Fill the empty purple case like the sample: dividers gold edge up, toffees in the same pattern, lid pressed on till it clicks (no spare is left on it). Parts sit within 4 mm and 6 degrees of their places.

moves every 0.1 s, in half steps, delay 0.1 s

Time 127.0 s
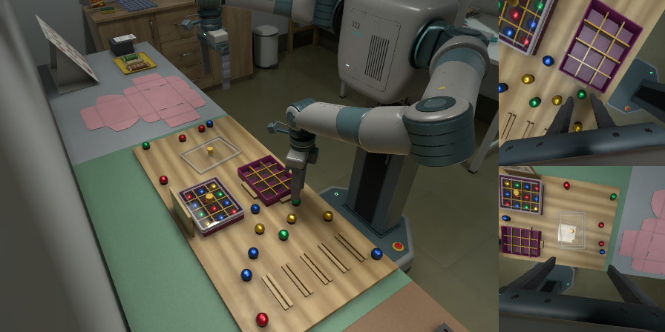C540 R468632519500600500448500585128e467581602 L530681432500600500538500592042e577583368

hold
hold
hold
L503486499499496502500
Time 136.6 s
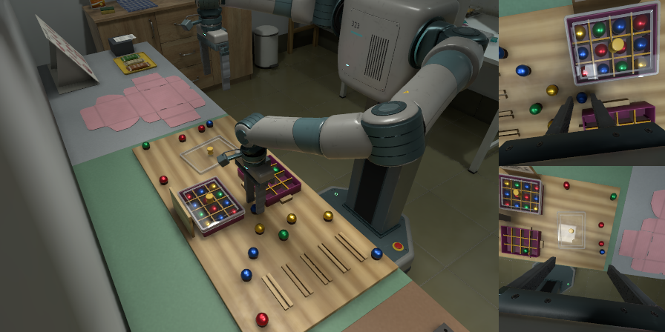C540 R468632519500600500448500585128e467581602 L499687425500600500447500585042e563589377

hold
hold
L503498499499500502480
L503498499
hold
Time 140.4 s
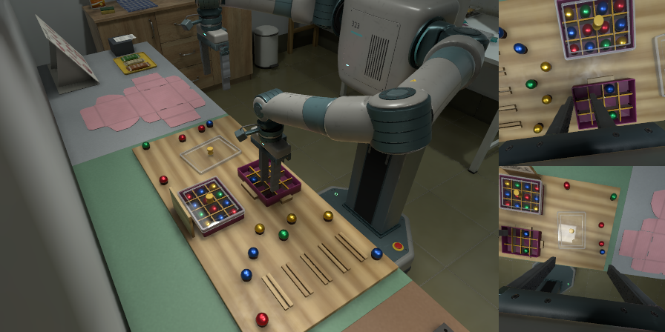C540 R468632518500600500448500585128e467581602 L511676435499600500447499585042e564582377

L578514388e607504435
L566524407
L545536436
L523536467
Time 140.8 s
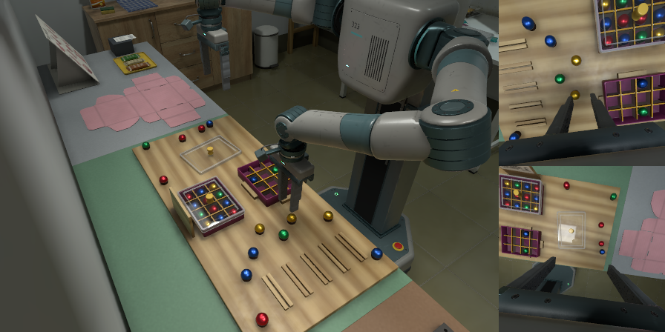C540 R468632519500600500448500585128e467581602 L523679417499600500447499585042e582582365

L510524488
hold
hold
hold
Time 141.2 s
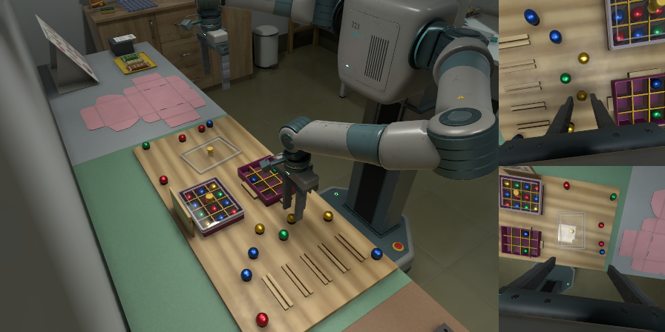C540 R468632519500600500448500585128e467581602 L525683414500600500447500585042e586585363

hold
L501518498
L500534500
L502534501
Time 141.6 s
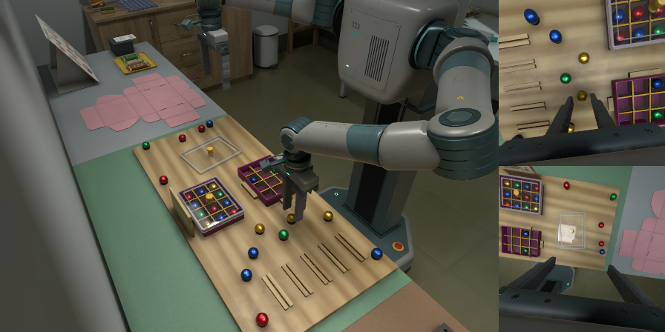C540 R468632519500600500448500585128e467581602 L525685414500600500447500585042e586586363

hold
hold
hold
L503498499500500500480
hold
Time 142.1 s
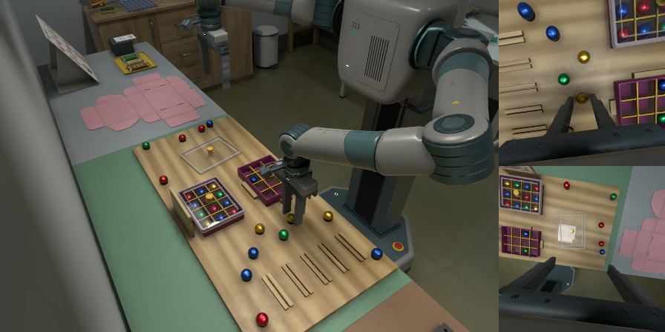C540 R468632519500600500448500585128e467581602 L525688414500600500447500585042e585589363

hold
hold
L502496501
L502476501500500500495
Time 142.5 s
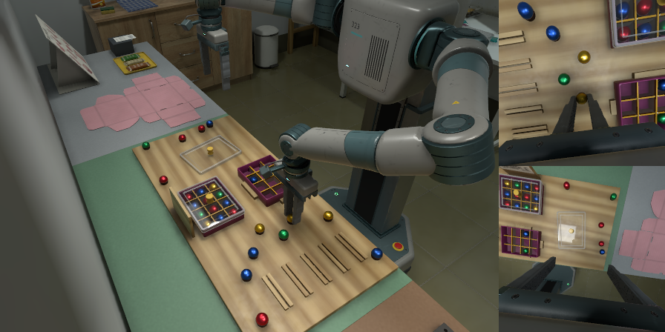C540 R468632519500600500448500585128e467581602 L525688414500600500447500585027e585589363

L500452507
L494428532e486456508
L489418562e464450520
L480432596500500500500e429460541
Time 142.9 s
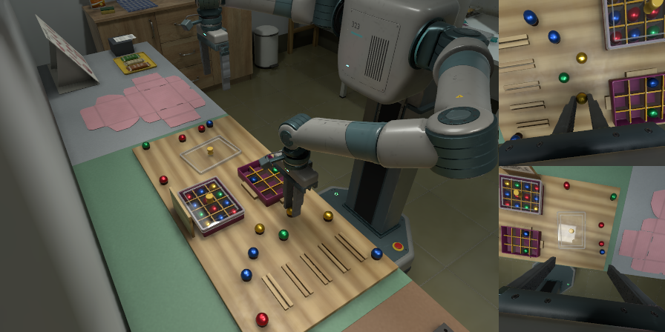C540 R468632518500600500448500585128e467581602 L524680417500600500447500585027e585585364

L475456619e408474555
L472480634
L470492637
L471496640
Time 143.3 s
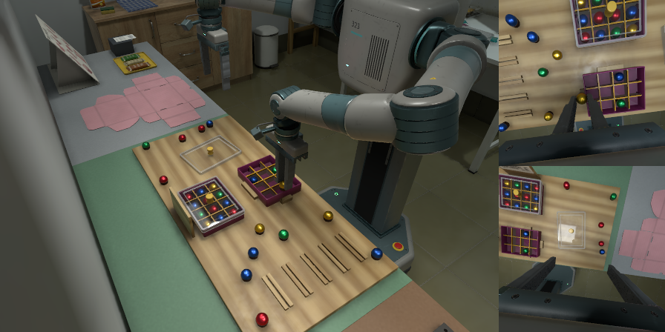C540 R468632519500600500448500585128e467581602 L519673436500600499447501585027e571579372

L472498638
L472502638
L472508634e407514598
L477528615e423524588
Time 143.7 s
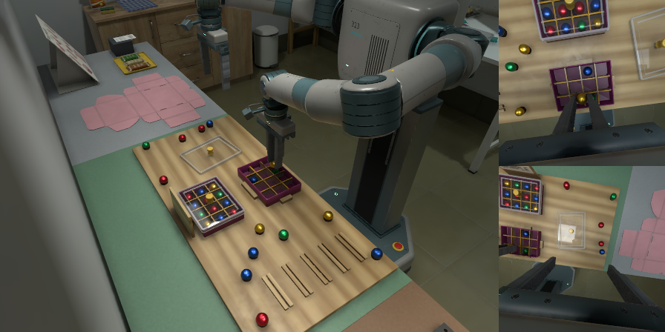C540 R468632519500600500448500585128e467581602 L514673460500600500447501585027e553580386

L482544593
L489552555
L496542526
L501526506
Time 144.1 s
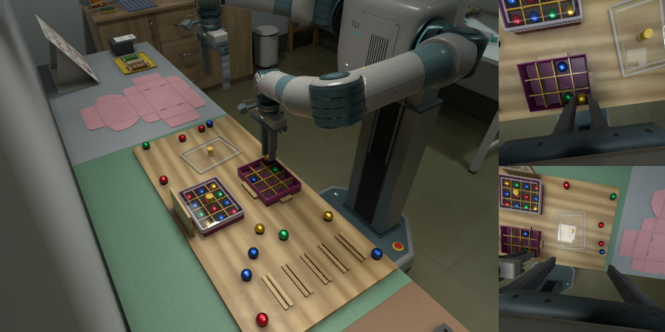C540 R468632519500600500448500585128e467580602 L510680474501600500447501585027e542585400

hold
hold
hold
L503498499500500500515
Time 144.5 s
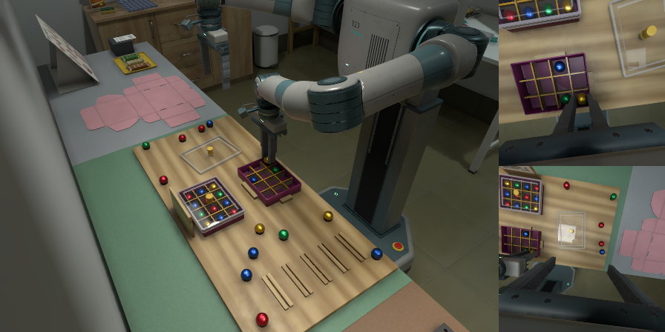C540 R468632519500600500448500585128e467580602 L510683475500600500447500585027e541588400

hold
hold
hold
L501496498
L502480494
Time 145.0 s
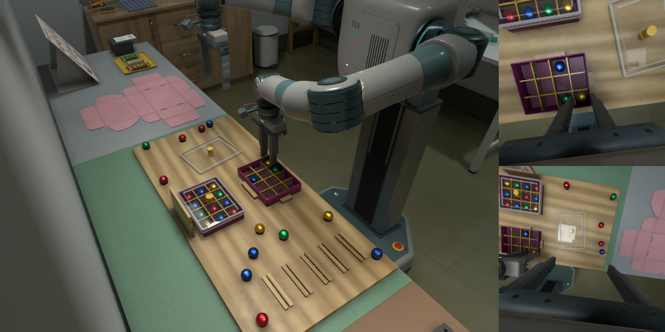C540 R468632519500600500448500585128e467580602 L510683475500600500447500585042e541588400

L499464483
L496458450
L492464412
L487478383
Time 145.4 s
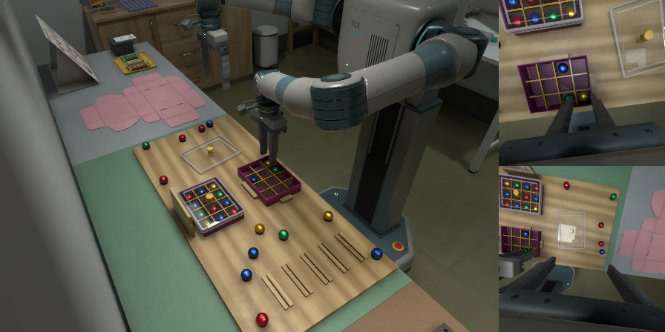C540 R468632519500600500448500585128e467580602 L510679472500600500447500585042e543585398

L485488370
L485496367
L486498366e567492436
L486498366e565492442
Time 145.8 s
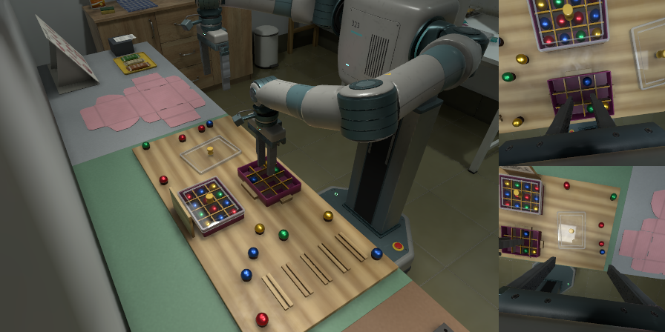C540 R468632518500600500448500585128e467580602 L507676451500600501447500585042e554583385

L486498366e566498445
L484498364e563506450
L486502366e555506459
L485512370e547510466
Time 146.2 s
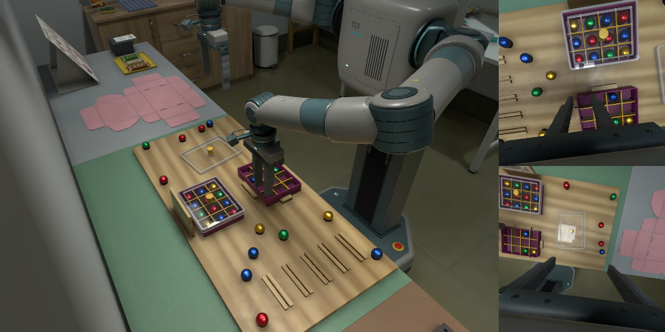C540 R468632519500600500448500585128e467581602 L504676429500600501447499585042e566582375

L486522380e539522472
L490534411e525526483
L495540447
L499532478
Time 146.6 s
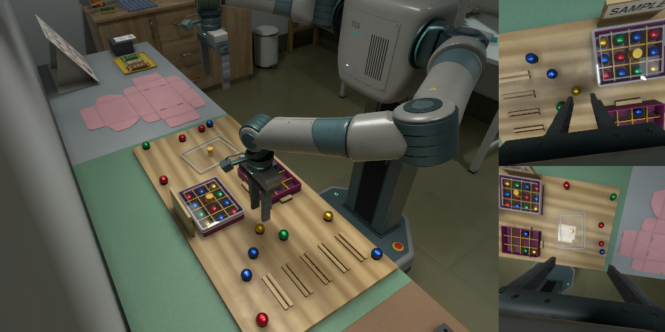C540 R468632519500600500448500585128e467580602 L502679408500600501447499585042e573585370

hold
L503502499
hold
hold
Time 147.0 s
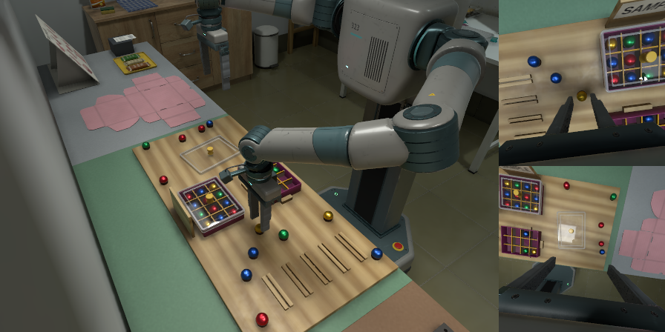C540 R468632519500600500448500585128e467581602 L501683406500600500447500585042e574587370

hold
L500518500
L502534501
L502534501
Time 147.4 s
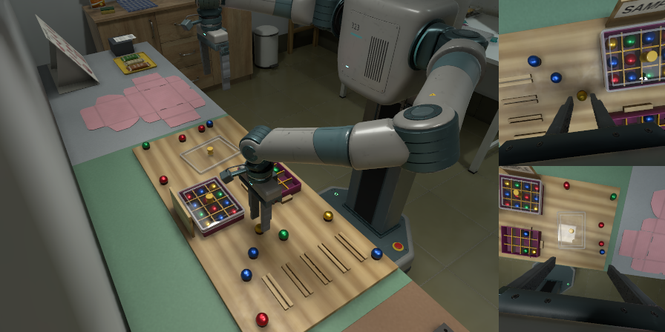C540 R468632519500600500448500585128e467581602 L502684406500600500447500585042e574587370

hold
L503506499
L503500499
hold
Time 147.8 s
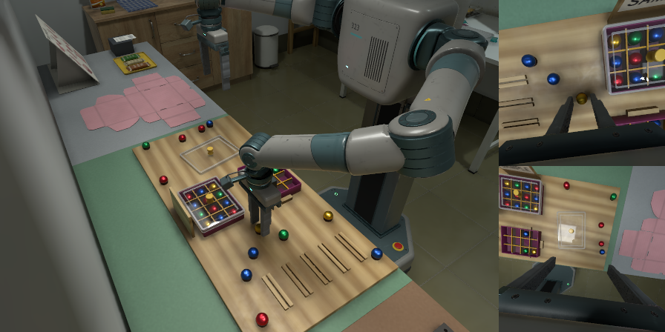C540 R468632519500600500448500585128e467581602 L501688406500600500447500585042e573590370

L503498499500500500480
hold
hold
hold
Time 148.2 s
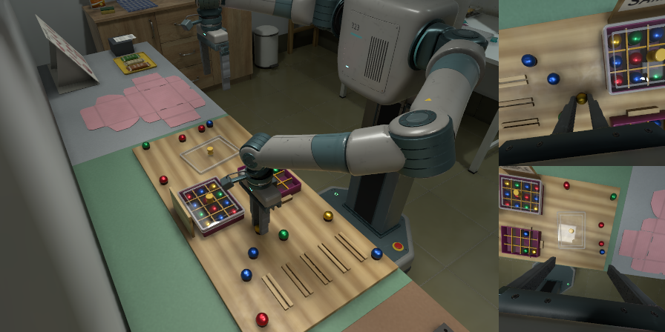C540 R468632519500600500448500585128e467581602 L502688406500600500447500585028e573590370

L502496501
L502480501500500500494
L501458506
L508432521
L514418545
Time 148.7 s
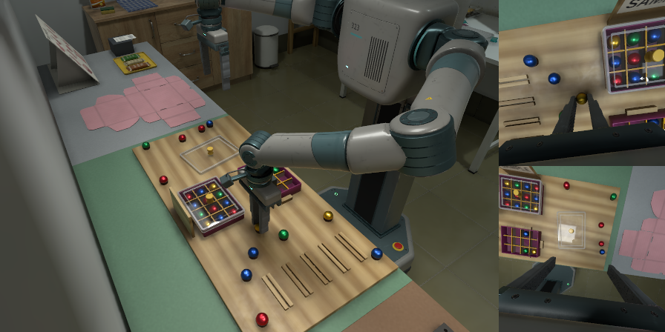C540 R468632519500600500448500585128e467581602 L502686406500600500447500585027e573589370

L521428575
L526450601500500500500e473464521
L532480617
L531502619
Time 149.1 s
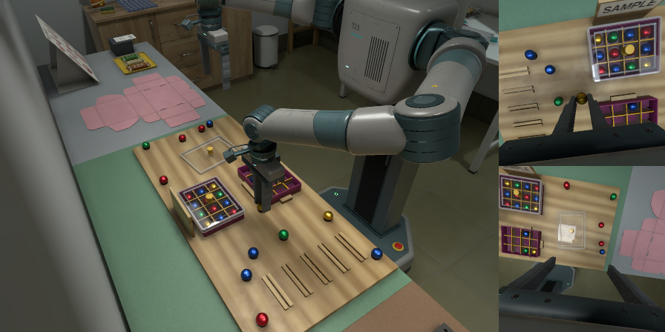C540 R468632519500600500448500585128e467581602 L504674416500600500447500585027e572582371

L528528598
L521546572
L513550539
L508542517
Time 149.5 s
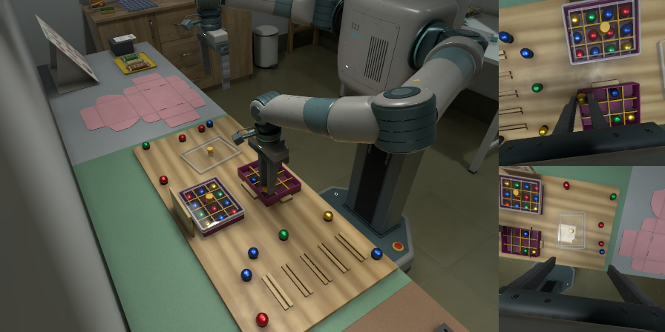C540 R468632519500600500448500585128e467581602 L508677434500600500447500585027e565582376

L504524505
hold
hold
hold
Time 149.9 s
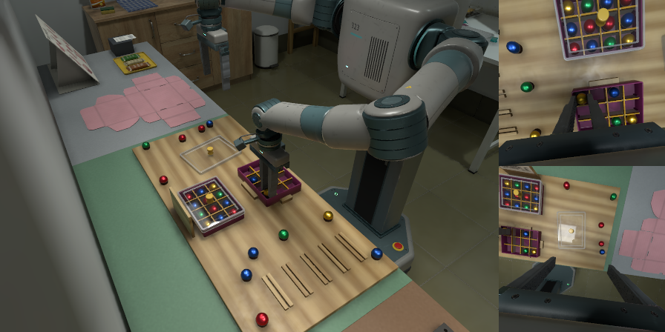C540 R468632519500600500448500585128e467581602 L509683436500600500447500585027e563586377

L503500499500500500515
hold
hold
L503498499
